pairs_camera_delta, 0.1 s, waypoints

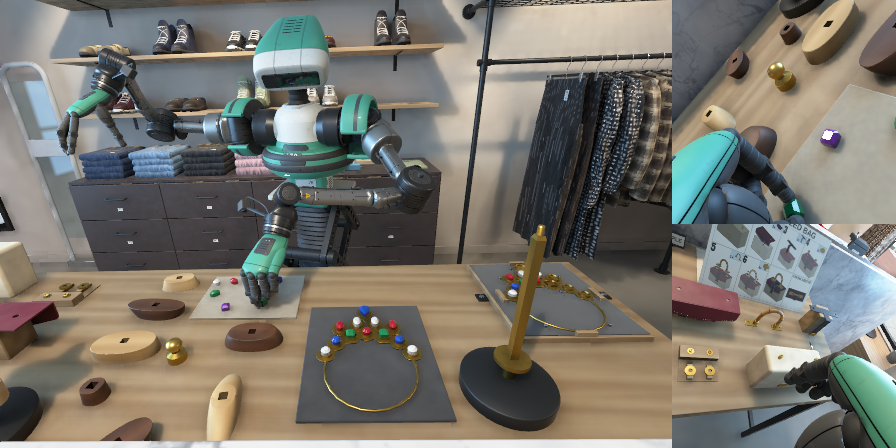R -610 -200 831, 3 92 38, -61 32 -72, 96, tips 15 -12 123, 21 106 124, 4 106 125, -13 107 122, -28 104 102. L -156 157 685, 3 93 38, 39 -36 85, 4, tips 15 -33 124, 16 -59 126, 6 -44 69, -9 -40 61, -21 -40 55. Base. Camera 421, -3 -92 -38

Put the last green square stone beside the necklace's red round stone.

R: position x=+0 y=+0 z=+0 | L: position x=+1 y=-19 z=-8 rotation rx=+0.1 ry=-0.5 rz=-0.2 grip=-4 thumb thumb_x=+1 thumb_y=-8 thumb_z=-2 index index_x=+1 index_y=+9 index_z=-2 middle middle_x=+0 middle_y=+0 middle_z=-4 ring ring_x=-1 ring_y=-1 ring_z=-4 little little_x=+0 little_y=-1 little_z=-2 | base forward=+0 left=+0 turn_left=+0.0
